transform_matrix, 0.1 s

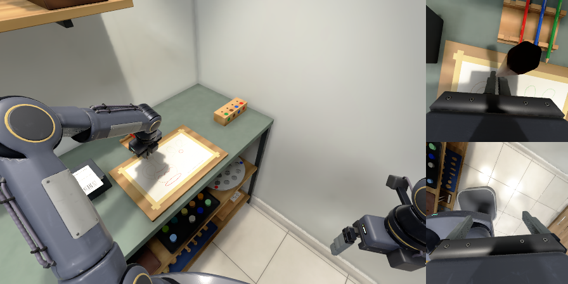R 241 -271 165, 0 0 -100, 0 -100 0, 110. L 501 378 45, 13 32 -94, 92 -39 0, 6. Base. Camera 51 16 627, 69 14 -71, 20 -98 0
right matrix: 1.000 0.000 -0.002 0.241 0.000 -1.000 0.000 -0.271 -0.002 0.000 -1.000 0.165; gripper: 0.110
left matrix: 0.361 0.923 0.134 0.501 0.867 -0.385 0.316 0.378 0.343 0.002 -0.939 0.045; gripper: 0.006
base: 0.000 0.000 0.000

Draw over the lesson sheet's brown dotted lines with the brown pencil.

right matrix: 1.000 0.000 -0.001 0.241 0.000 -1.000 0.000 -0.271 -0.001 0.000 -1.000 0.165
left matrix: 0.353 0.923 0.155 0.501 0.845 -0.385 0.370 0.376 0.401 0.001 -0.916 0.049; gripper: 0.000
